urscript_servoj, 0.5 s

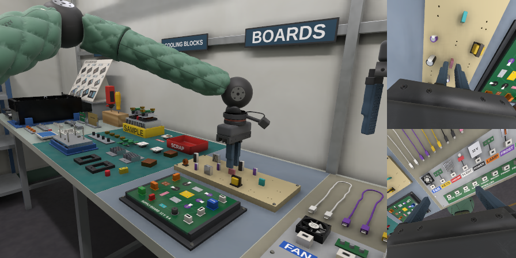R joints 106 27 -87 98 -75 98 -107, 740 8 231, 0 0 -100, 0 -100 0, 110. L joints -50 128 38 101 111 -69 -39, 773 425 42, 0 0 -100, -96 -29 1, 17. Torso joints 467. Camera 332 -116 308, 48 85 -23, 87 -49 1
servoj([1.8519, 0.4710, -1.5128, 1.7154, -1.3015, 1.7127, -1.8704]) # right
rq_move(0) # right
servoj([-0.8648, 2.2264, 0.6565, 1.7697, 1.9311, -1.1956, -0.6798]) # left
rq_move(216) # left
set_torso([0.467])

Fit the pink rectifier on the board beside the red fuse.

servoj([-0.8753, 2.2202, 0.6671, 1.7714, 1.9198, -1.1945, -0.6744]) # left
